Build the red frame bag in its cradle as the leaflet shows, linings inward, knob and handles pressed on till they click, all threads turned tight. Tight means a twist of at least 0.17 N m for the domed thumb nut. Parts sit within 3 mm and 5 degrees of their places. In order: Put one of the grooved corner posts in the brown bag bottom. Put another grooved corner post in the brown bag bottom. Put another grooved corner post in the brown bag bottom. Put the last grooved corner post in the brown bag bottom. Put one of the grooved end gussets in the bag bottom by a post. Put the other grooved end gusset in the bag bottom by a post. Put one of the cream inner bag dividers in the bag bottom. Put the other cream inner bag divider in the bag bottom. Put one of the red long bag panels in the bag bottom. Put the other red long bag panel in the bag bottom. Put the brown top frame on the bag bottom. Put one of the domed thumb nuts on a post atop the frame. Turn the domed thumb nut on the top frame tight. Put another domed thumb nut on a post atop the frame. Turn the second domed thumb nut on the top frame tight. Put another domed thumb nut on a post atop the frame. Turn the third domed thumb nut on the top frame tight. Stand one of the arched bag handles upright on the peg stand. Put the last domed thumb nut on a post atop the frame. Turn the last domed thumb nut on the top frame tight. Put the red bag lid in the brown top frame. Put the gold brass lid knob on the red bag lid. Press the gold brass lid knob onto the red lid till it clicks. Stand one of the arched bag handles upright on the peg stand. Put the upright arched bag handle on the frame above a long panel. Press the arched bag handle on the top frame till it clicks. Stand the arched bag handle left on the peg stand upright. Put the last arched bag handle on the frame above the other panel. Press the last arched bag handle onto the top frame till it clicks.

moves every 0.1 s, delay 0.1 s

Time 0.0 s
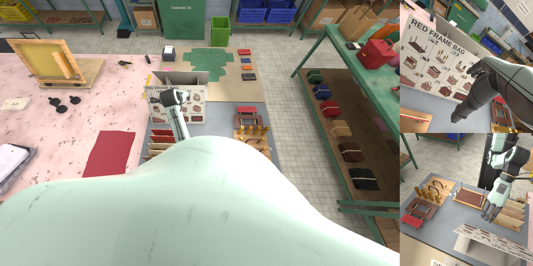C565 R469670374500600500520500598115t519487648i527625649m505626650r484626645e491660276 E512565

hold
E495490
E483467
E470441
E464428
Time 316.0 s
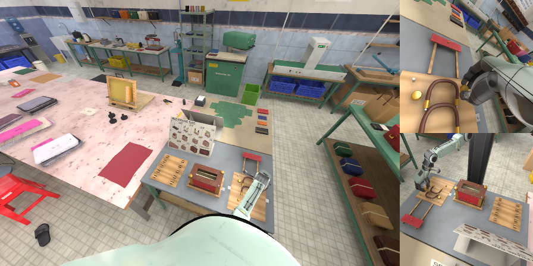C546 R600733358501600500567499575016t520540648i531575650m507575649r487550569e526664268 E523546

R462487520500468501500
R463487520500469501500m500494497r500502499
R463487520500469501500
R463486520500469501500
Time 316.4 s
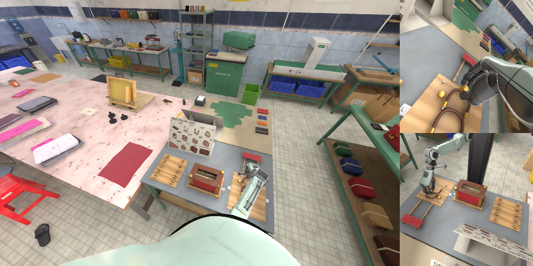C546 R583727366501600500525500597016t520540648i531575650m507575649r487552567e525664270 E523546

R463486519500469502500
R462486518500469502500
R461486516500469501500
R460486514500469501500
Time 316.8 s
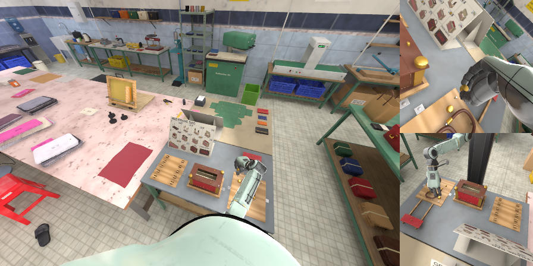C546 R566721374501600500478501598016t520540648i531575650m507575649r487552567e527662276 E523546

R459487511500469502500
R459486510500469501500
R458486509500469501500
R457486507499469501500
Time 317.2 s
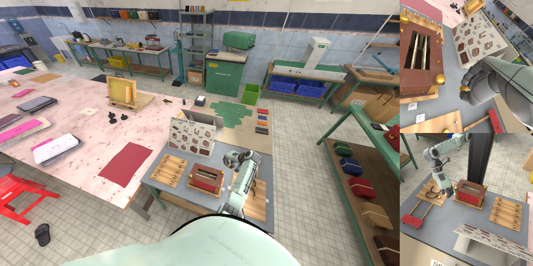C546 R548715379501600501436500577016t520540648i531575650m507575649r487552567e528658284 E523546

R457486505499469501500
R456486504499469501500
R456486503499469501500
R456486502499469501500
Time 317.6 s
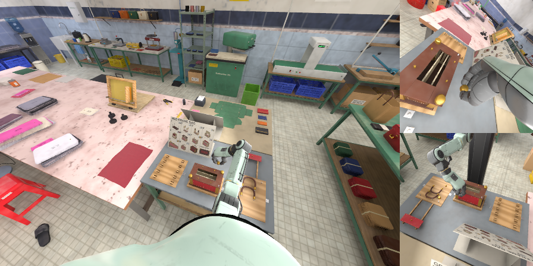C546 R529709381501600501408501539016t520540648i531575650m507575649r487552567e525653294 E523546

R455486502499469501500
R455486501499469501500
R455486501499469501500
R455487501499470501500
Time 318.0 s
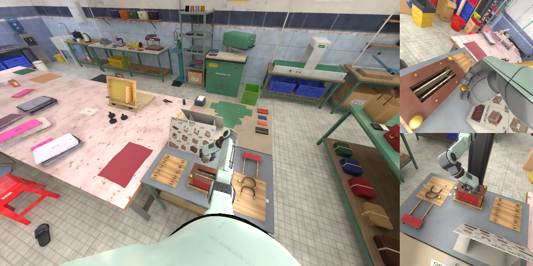C546 R509703381501600501400501493016t520540648i531575650m507575649r487552567e519647305 E523546

R457491502499470501500
R461498502499473500500t500512497i499493498
R474509501500482500500
R487518500500491501500
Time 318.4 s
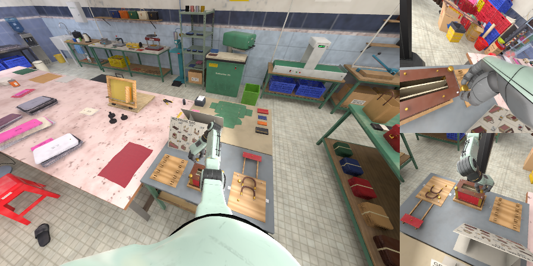C546 R494703382501600500410501456016t519540648i531575650m507575649r487552567e511640315 E523546

R496518499
R500512500
R501507500
hold
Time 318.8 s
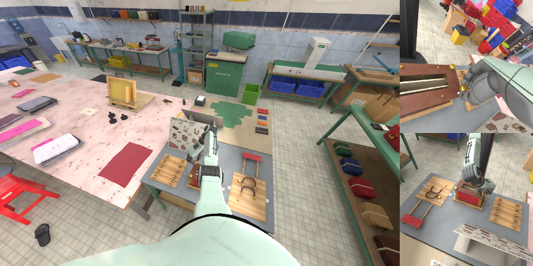C546 R492709382500600500412500453016t519540648i531574650m507575649r487552567e510638317 E523546

hold
hold
hold
hold
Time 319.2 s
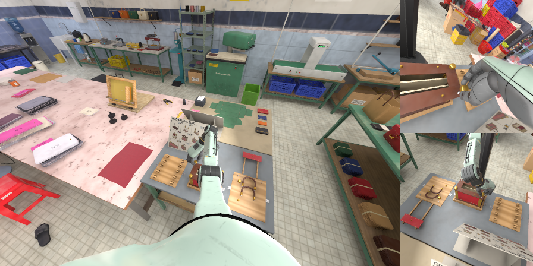C546 R492709382500600500411500454016t519540648i531574650m507575649r487552567e510638316 E523546

hold
hold
R501505500
R502510500
R502511501
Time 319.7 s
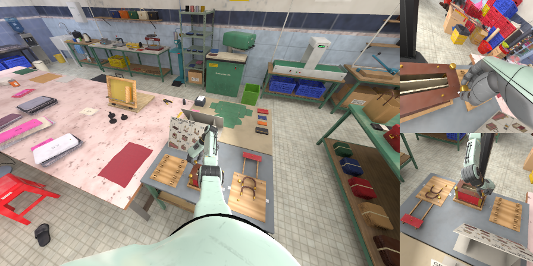C546 R493710382500600500411500454016t519540648i531574650m507575649r487552567e510637317 E523546

R501510501
R501509500m501495499
R500507500
R500504500
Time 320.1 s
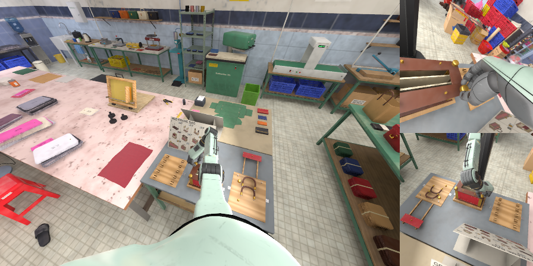C546 R493715382500600500411500454016t518540648i531574650m508576649r487552567e510635319 E523546

hold
hold
R500502499500512499500t503512496
R500501499499524499500
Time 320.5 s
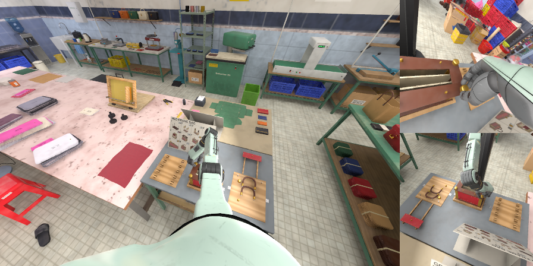C546 R493715383500600500410500456016t518540648i531575650m509576650r487552567e511638316 E523546

R501501498500528500500
R501502498500529501500
R501501499500533501500
R500501498500537500500
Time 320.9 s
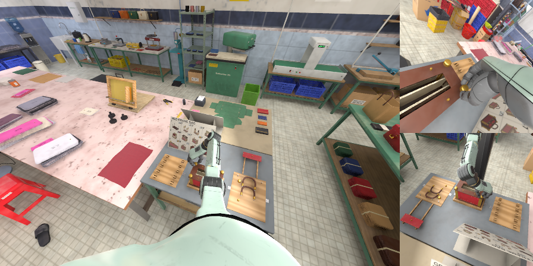C546 R493715382500600500400500498016t519540648i531575650m509576650r487552567e512651302 E523546

R500501498500539500500
R500501498500539500500
R500501498501538500500
R499501499501537500500
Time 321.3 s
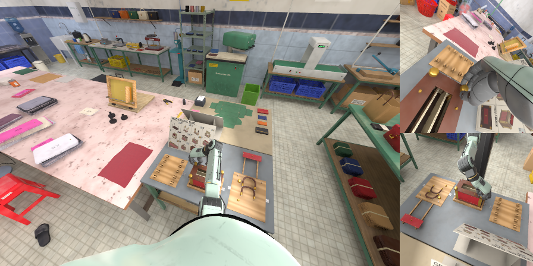C546 R493715382500600499415500553016t519540648i531575650m509576650r487552567e509661283 E523546

R499501499500535500500
R499501499500532500500
R499501499501531500500
R499501499501530499500
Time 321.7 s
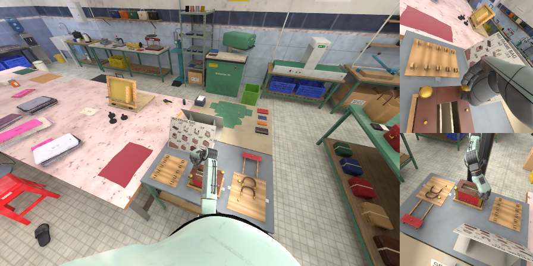C546 R492715382500600499452500588016t520540648i531575650m509576650r487552567e505666271 E523546

R499501499500529499500
R499501500500529500500
R499501500500529500500
R499501500500529500500
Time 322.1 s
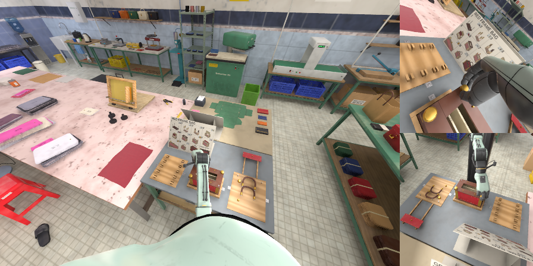C546 R492715382499600500495500600016t520540648i531575650m509575649r487552567e502667266 E523546

R499501500500529500500
R499501500500528499500
R499501500500529499500
R500501500500530500500
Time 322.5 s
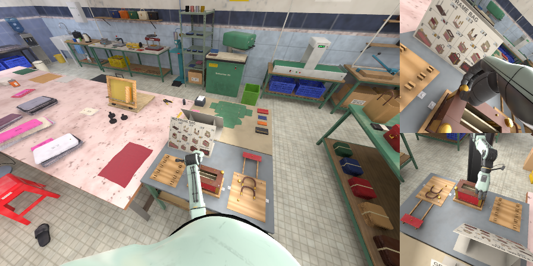C546 R492715382500600500538500592016t520540648i531575650m509575649r487552567e499667268 E523546

R500501501499532500500
R499501501499534499500
R499501501499535499500
R500501501499537500500
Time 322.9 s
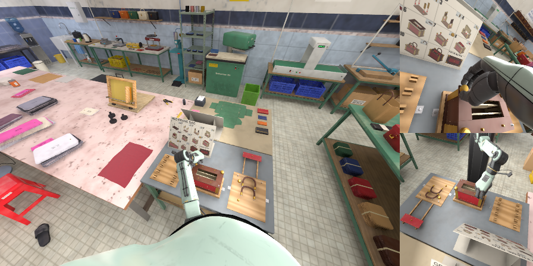C546 R492715382500600500578500562016t520540648i531574650m509575649r487552567e493663278 E523546

R500501502500539500500
R500501502499539500500
R500500501499539500500
R501500501499538500500
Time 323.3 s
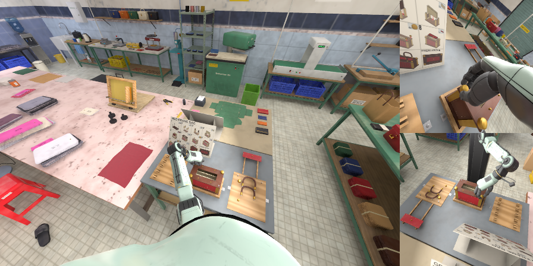C546 R492715382500600501600500508016t519540648i531574649m509575649r487552567e487654295 E523546

R501500501499535500500
R501500501499530501500
R501500501499526501500t503513497m499494498
R501500501499525501500
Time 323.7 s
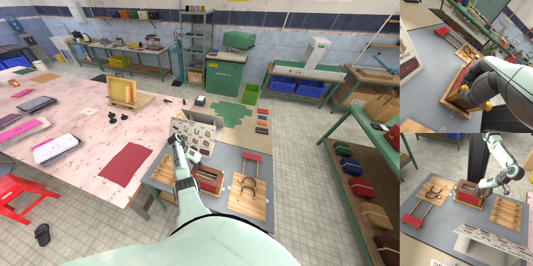C546 R492715382501600501591500459016t519539648i531574649m509575649r487552567e484641311 E523546

R501500501499524501500
R501500501499515501500
R501500500500505501500
R501500500500501501500
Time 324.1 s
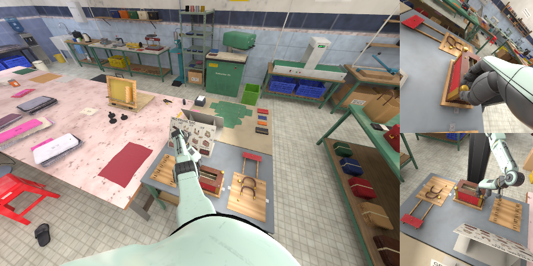C546 R492715382501600500577500436016t520540648i531574649m508575649r487552567e484633319 E523546

hold
hold
R501499499500499500500t502511497i499495499m500496499
R502499498500498500500t501504499i500498499m500498499
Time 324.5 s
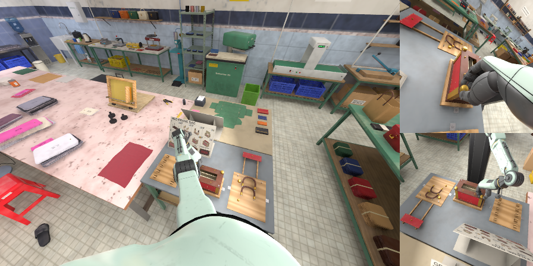C546 R492715383500600500576500435016t520539648i531574649m508575649r487552567e485633319 E523546

R502499498500496500500t500499500i500501500m500501500
R501499499500492500500
R501500500500483500500i500502500m500502500
R501500499500474500500t500501500m500502500
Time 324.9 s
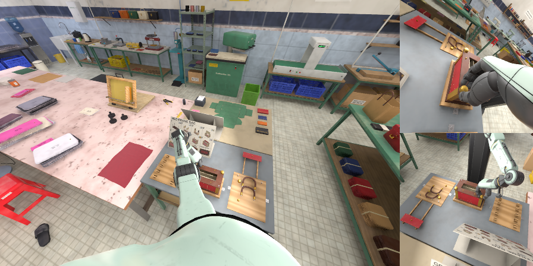C546 R492715382500600500583500444020t520536649i531575649m508575649r487552567e485639313 E523546

R500500498500470500500t500499499i500503500m500503500
R500501498500467500500t499496499i500504500m500504500r500499503
R500501499500463500500t499495499r500498506
R500500499500460500500i500503501
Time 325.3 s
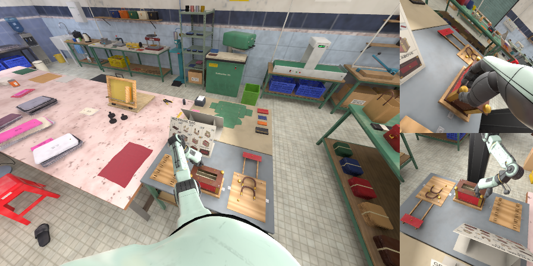C546 R492715382500600500599500488026t520534648i531578649m508579649r487551568e487652297 E523546

R500500499501460500500t499498500r500499506
R500500499501460500500r500499506
R500500500501459500500t500501501r500499506
R500500500501462500500m500501501r500499504
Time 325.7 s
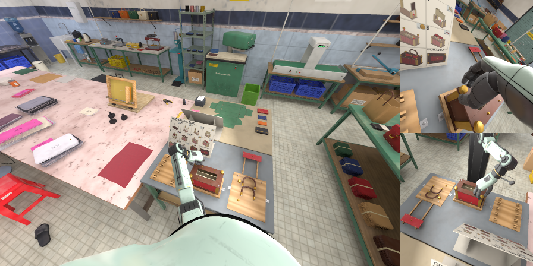C546 R492715382500600499588500547031t519531648i531581650m508580649r487549576e492662280 E523546

R500500500501464500500
R500500500501465501500
R500500500501467501500r500500501
R501500500501470501500
